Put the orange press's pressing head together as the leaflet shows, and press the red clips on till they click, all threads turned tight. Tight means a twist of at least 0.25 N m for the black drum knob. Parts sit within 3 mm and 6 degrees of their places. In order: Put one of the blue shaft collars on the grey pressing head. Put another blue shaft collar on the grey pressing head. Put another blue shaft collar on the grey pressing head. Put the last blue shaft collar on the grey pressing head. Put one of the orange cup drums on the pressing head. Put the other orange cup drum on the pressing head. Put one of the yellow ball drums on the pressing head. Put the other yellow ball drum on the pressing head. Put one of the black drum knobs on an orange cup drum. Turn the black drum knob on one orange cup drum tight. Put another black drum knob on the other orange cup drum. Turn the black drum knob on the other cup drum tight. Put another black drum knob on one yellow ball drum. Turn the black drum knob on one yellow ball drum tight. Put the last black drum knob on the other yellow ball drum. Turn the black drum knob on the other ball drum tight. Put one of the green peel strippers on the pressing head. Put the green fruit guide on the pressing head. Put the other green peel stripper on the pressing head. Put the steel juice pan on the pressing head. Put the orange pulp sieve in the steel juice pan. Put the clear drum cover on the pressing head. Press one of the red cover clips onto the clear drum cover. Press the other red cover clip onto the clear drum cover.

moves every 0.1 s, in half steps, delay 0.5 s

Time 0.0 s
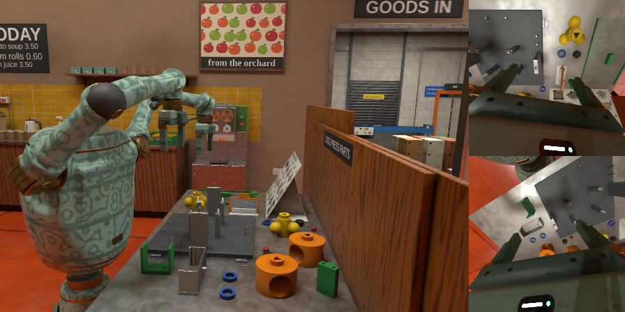C510 R449542534500600500531500595110e419502470 L469560625500600500532500595110e402499653

hold
R497492500 L497492500
R497478500e488474503 L497478500e496478499
R496460499e483454507 L497460500e496458499
R496448499e480444508 L497448500e497448498
R497450500e484450508 L497450500e497450498
R503458500e488454506 L501458498e500452497
R503472500e493462503 L503472500e504458501
R503488500e498482499 L503488500
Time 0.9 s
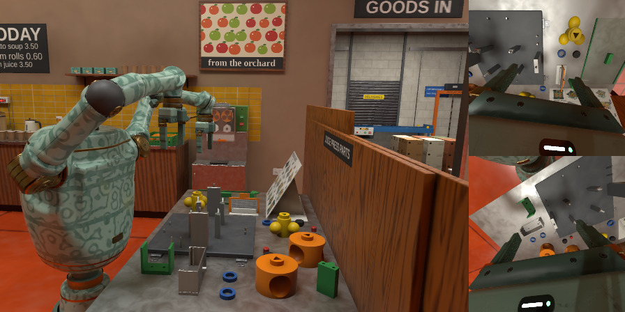C510 R449538534500600500531500595110e417497471 L469556625500600500532500595110e402494653

R501498498
hold
hold
hold
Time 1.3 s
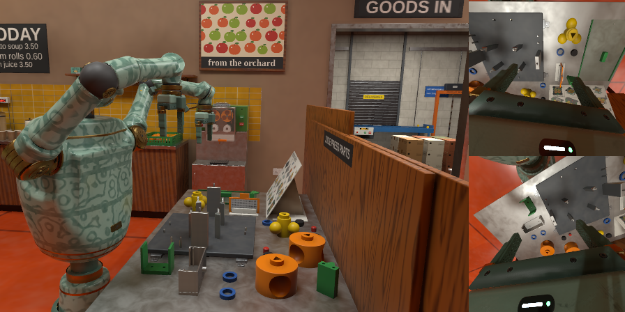C510 R448529534499600500531500595110e414487473 L469547625500600500532500595110e402484652

hold
hold
L503500500500502497500
L505502496496504495500e496502502
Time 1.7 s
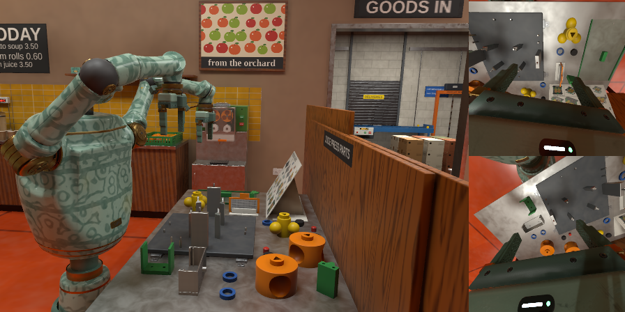C510 R449529534499600500531500595110e414487472 L469547625500600500532500595110e402483653

L508504496496506492500
L511504495494508491500e494502505
L514504495494510488500e492502504
L519506494492512484500e488504506
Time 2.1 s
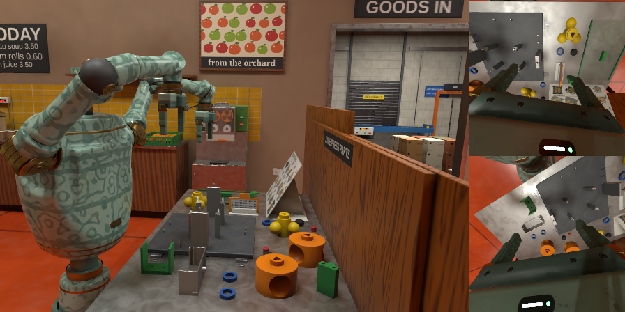C510 R449529534500600500531500595110e414487472 L469547625501600500532500595110e402484653

L523506492491516481500e489510509
L526504492492518477500e487510511
L527504490492520474500e486512512
L531502488491522471500e485512514
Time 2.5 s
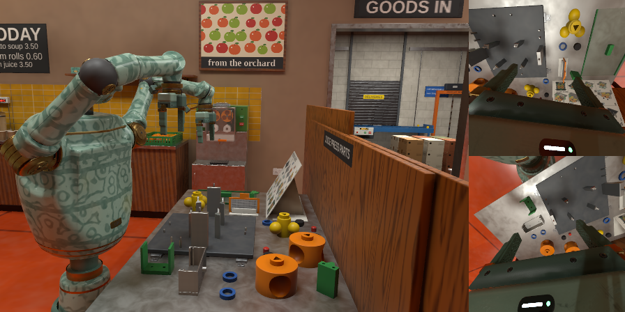C510 R449529534500600500531500595110e414487472 L471548624507600496537501593110e401484654

L535498489493524468500e485514514
L538494488494528464500e483516513
L539490487495530459500e482518514
L542484483498530454500e481518516
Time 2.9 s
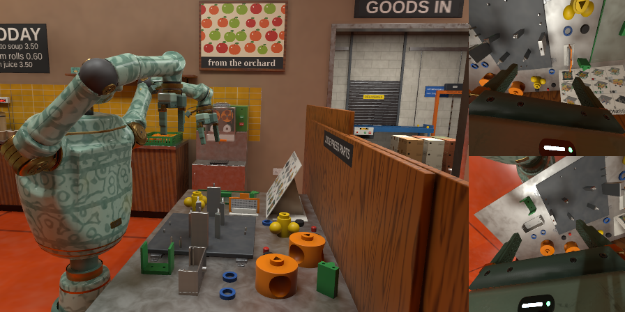C510 R449529534500600500531500595110e414487472 L477549622521597488549500587110e398486656

L540478482500532448500e481520516
L540472479503534445500e480522518
L537464480505532442500e480524518
L534456477506532437500e483526517
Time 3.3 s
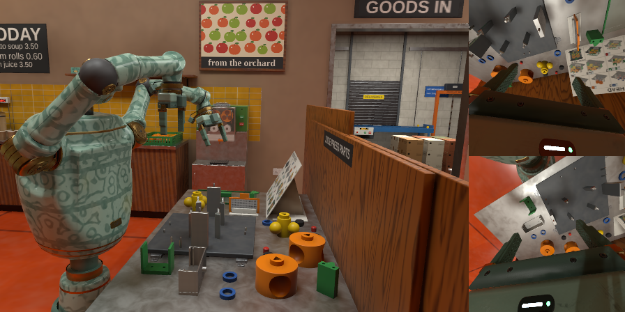C510 R449529534499600500531500595110e414487472 L485549620542588477564490576110e395490659

L526448474509532433500e483528517
L519438474513530428500e483528517
L512430474514526423500
L502422474513522421500e487534518
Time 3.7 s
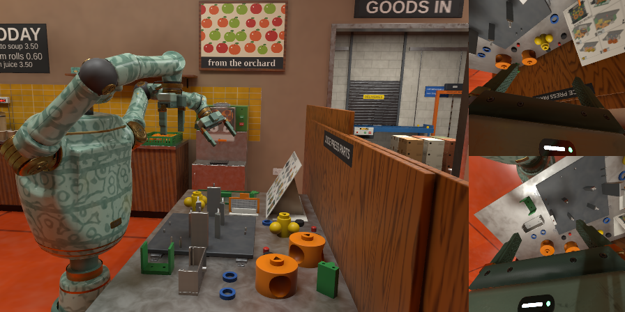C510 R449529534500600500531500595110e414487472 L494543615565567465571461559110e392494662

L492414474513520418500
L479406478512516412500
L468398477508514407500e504550522
L456400476501516407500e520556524
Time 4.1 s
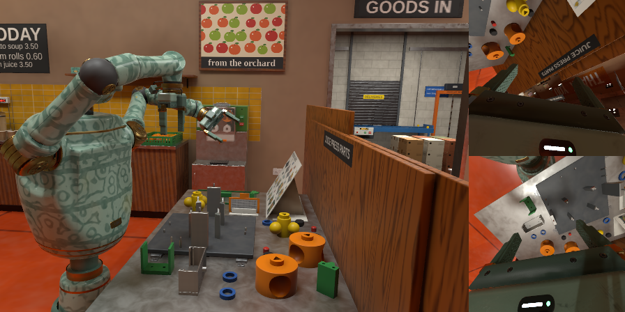C510 R449529534500600500531500595110e414487472 L498530610582532453552424540110e388500666

L448412472498520414500e533566526
L446432468498526424500
L445452463500532436500
L446472456502536442500e562560513
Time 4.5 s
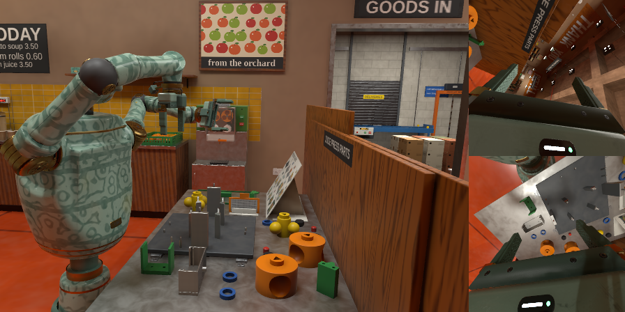C510 R449529534500600500531500595110e414487472 L494511605580483443500404529110e387510671

L445490450506538447500e569564508
L445508446512540452500e572554500
L445524443518542454500e575542492
L446538438522542456500e578538488
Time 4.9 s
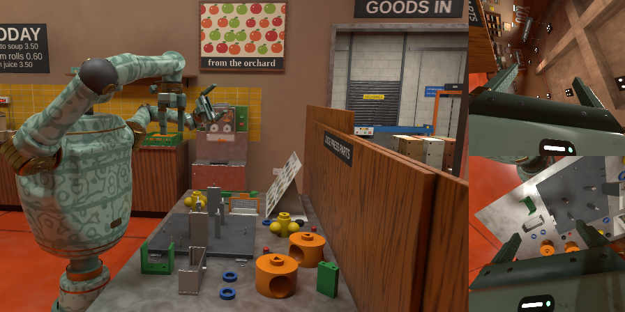C510 R449529534500600500531500595110e414487472 L482496599548445432455418534110e395522675

L447550437528542458500e577532482
L451562438534542460500
L459574441538540461500
L465584445541536463500
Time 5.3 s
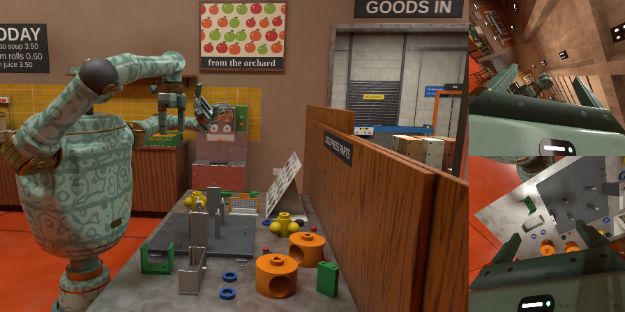C510 R449529534500600500531500595110e414487472 L471497588505441420439434544110e410533675

Re500498500 L475590450546532464500e567502465
L484592457550530465500e567492462
L494592464552526466500e565486458
L505594469553522467500e557488459
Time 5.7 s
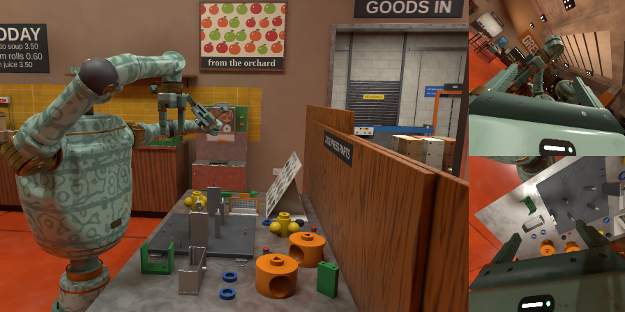C510 R449529534500600500531500595110e414487473 L461510576465464413435443550110e426539671

L515590476555518468500e557482455
L525582483555512468500
L535576489555508468500
L542566493553504467500
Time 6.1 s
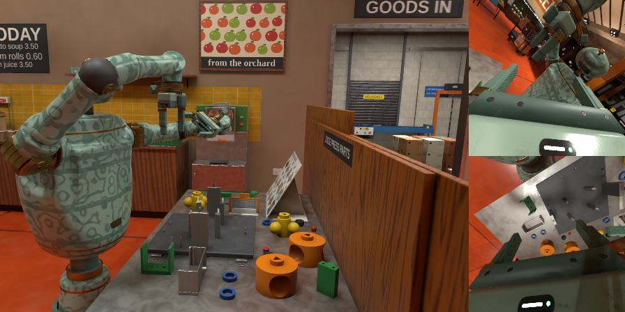C510 R449529534500600500531500595110e414487473 L457529567443505418431443545110e440539663

L546558498551502468500
L549546504549498469500
L554536507547494470500
L556528508544492470500
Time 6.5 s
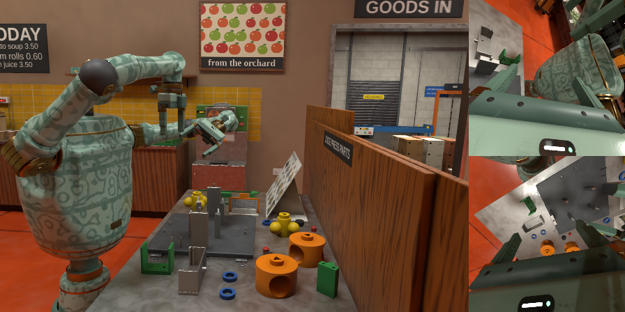C510 R449529534500600500531500595110e414487473 L463547563441548435422445530110e450535654

L555518510538492471500
L553510509536492471500e517472463
L550504509534490473500e515476466
L546500508530488475500e512478469
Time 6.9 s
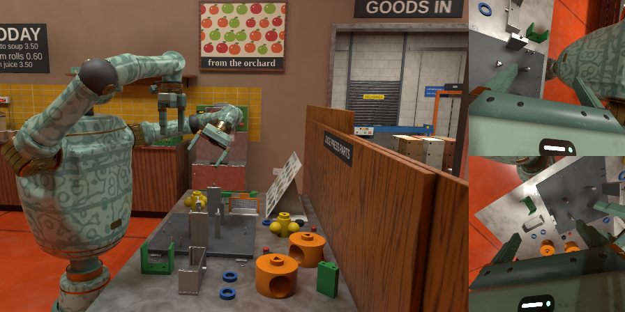C510 R449529534500600500531500595110e414487473 L474557563456579457411456511110e457528645

L540494509525488476500e510480473
L536492509521490478500
L533490509518492481500
L528490506516492485500
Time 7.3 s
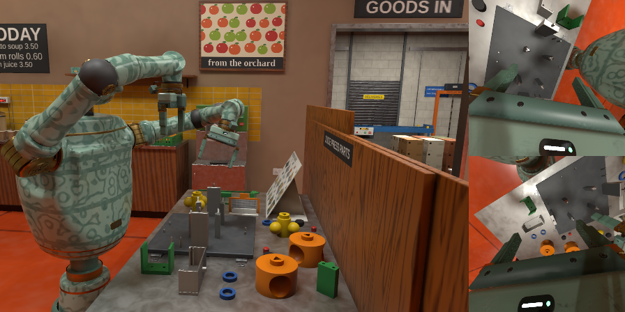C510 R449529534499600500531500595110e414487473 L485560565475594478404474495110e461522637

L521490505512492487500
L515492503510494490500
L510494503506496492500
L506496502
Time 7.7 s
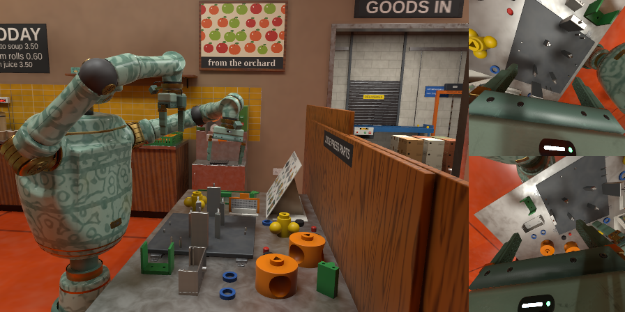C510 R449529534499600500531500595110e414487473 L494559567492599492402490484110e462518632

hold
hold
hold
hold
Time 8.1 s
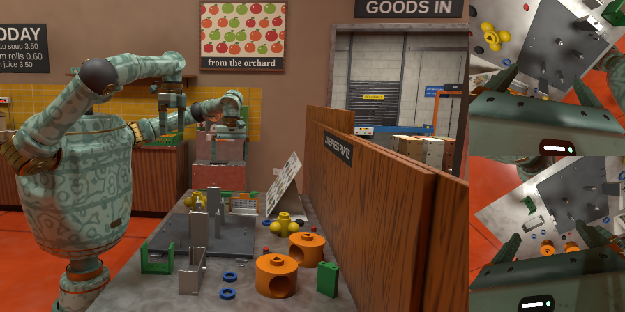C510 R449529534500600500531500595110e414487473 L497557568499600500402499479110e462515630

hold
L497498498
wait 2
R501502498500502500500 L500500503
R508520486500512503500 L515504511
R517542473503522507494 L531508522
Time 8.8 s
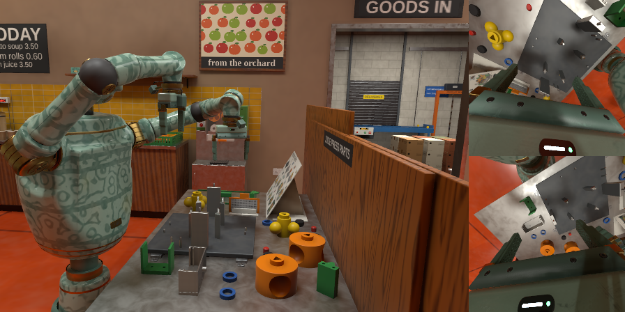C510 R449529534500600500531500595110e414487473 L498557568500600500402500479110e462515630

R528564458506534509500 L548512532
R535578449506542512497 L555514537
R535584444506546512500 L547512531
R534584446507546510496 L531508522501500498500
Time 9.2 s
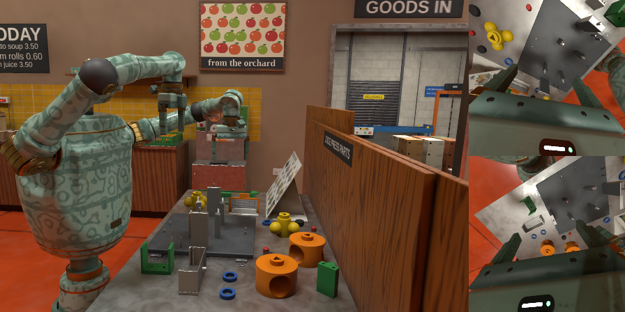C510 R449530533499600500534500594110e415488472 L498557568500600500402500479110e462515630

R534584446510546510500 L516502512
R537584445511546508496
R540584445511546508500
R540584445510546507496
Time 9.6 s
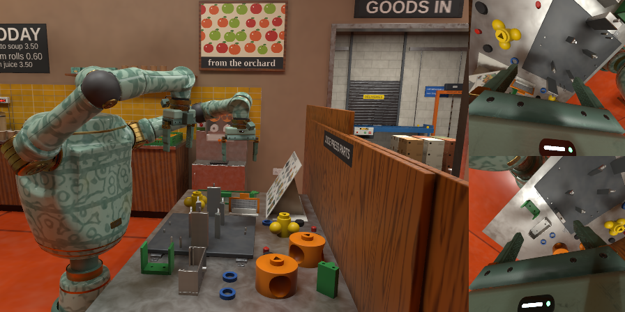C510 R456546523491599506559500581100e420498462 L509560575499600499402499479110e463516630

R539582447511546505500
R539584447512548504496
R539584447513546502500
R540584445513546502496
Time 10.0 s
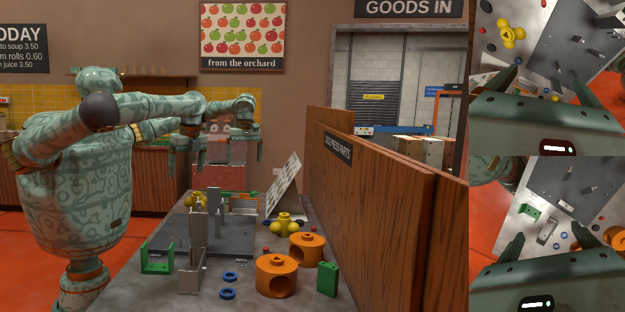C510 R465564512488598517583500556092e422512450 L511560576500600500402500479110e463516630

R542582446514546501500
R542582446513546499497
R542582446514546498500
R542582446514546498496
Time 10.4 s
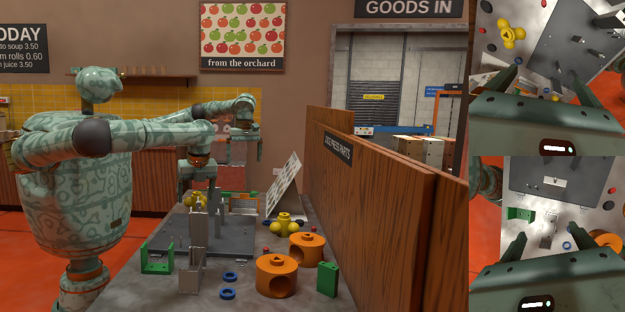C510 R473581501492595530597500525084e421526440 L511560576500600500402500479110e463516630

R543582444514546495500
R544582446512546494496
R544580446512546494500
R542576449510544493500
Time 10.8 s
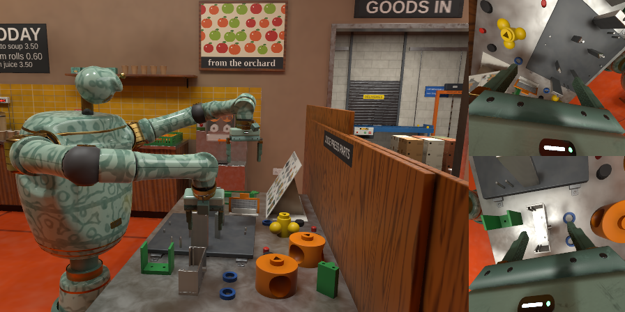C510 R483599490503591540600500492077e418540434 L511560576500600500402500479110e463516630

R533560457507534493500
R523540472505524494500
R512520487504512495500
hold
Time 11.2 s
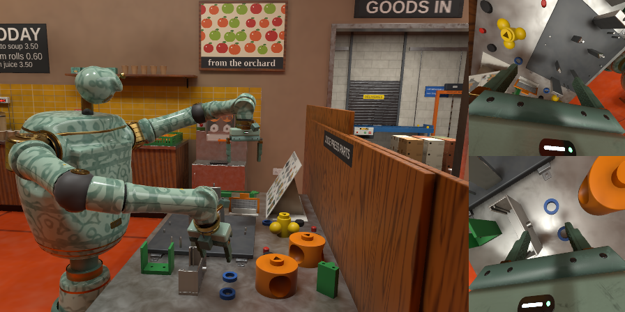C510 R492616478520587545591501459069e414554432 L511560576500600500402500479110e463516630

hold
hold
R500498500
hold
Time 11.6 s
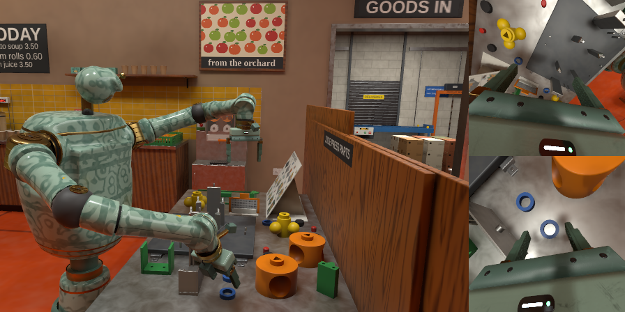C510 R498626472531584545582500442069e413561432 L511560576500600500402500479110e463516630

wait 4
R499498502
hold
R499498502
hold
hold
R503518507
R508538513
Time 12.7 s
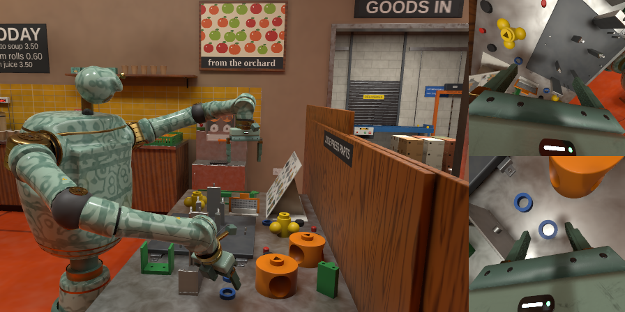C510 R498626472532584545582500443069e413561432 L511560576500600500402500479110e463516630

R505546514
R502538504 L499500502
R497522500
hold
hold
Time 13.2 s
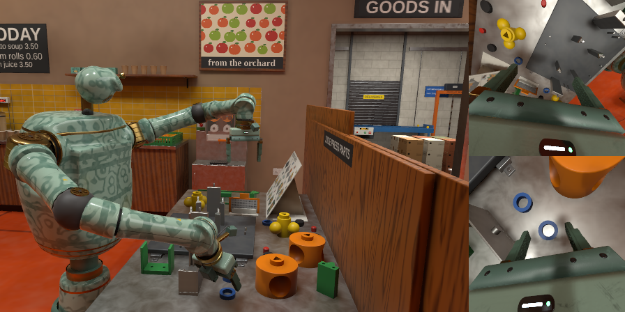C510 R499630473531584545582500443069e414563435 L511560576500600500402500479110e463516630

R500500500500500500460
R500500500500500500460
R498498499500500500460
R497498500500500500460
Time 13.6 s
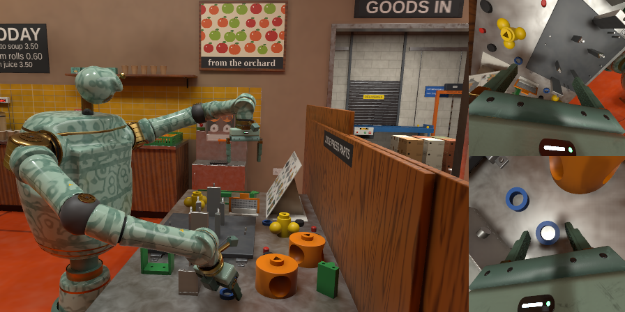C510 R499635474532584545582500442069e414566437 L511560577500600500402500479110e463516630

R499498502500500500490
R500500500500500500490
R500498500500500500490
hold
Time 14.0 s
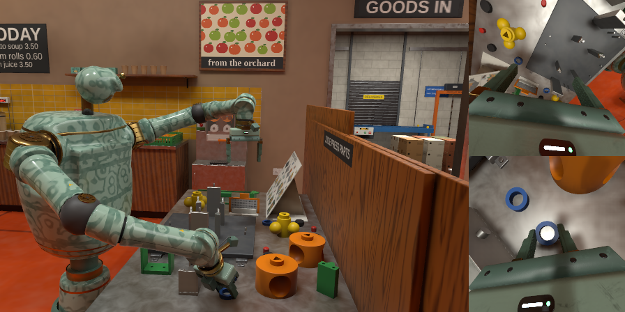C510 R499635474532584545582500442041e414566437 L511560577500600500402500479110e463516630

hold
hold
hold
R499472502
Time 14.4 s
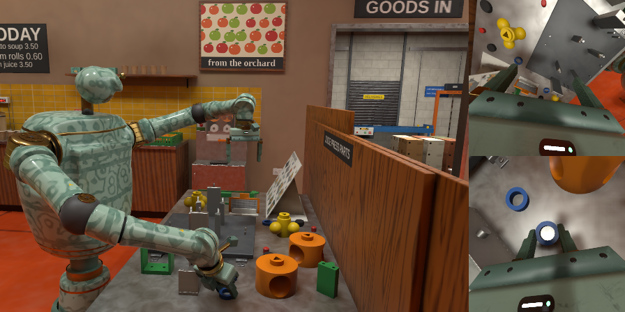C510 R499635474531584545582500442041e415566437 L511560577500600500402500479110e463516630

R498442506
R494412515
R488398526500500500500
R489390529
R487390532
R483394540
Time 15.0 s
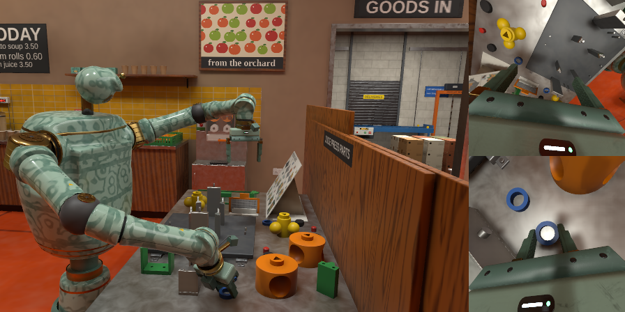C510 R499631474532584545582500442041e414563435 L511560577500600500402500479110e463516630

R480400548500500500500
R476412564
R470428579
R463448592
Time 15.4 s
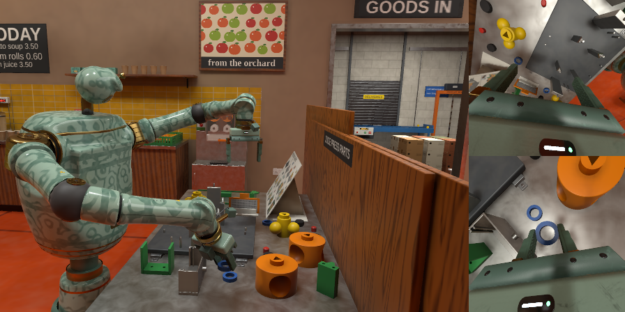C510 R497610479532584544582500442041e413551429 L511560577500600500402500479110e463516630

R460466599
R457484604503500500500e524480528
R455494606e527486532
R455498606
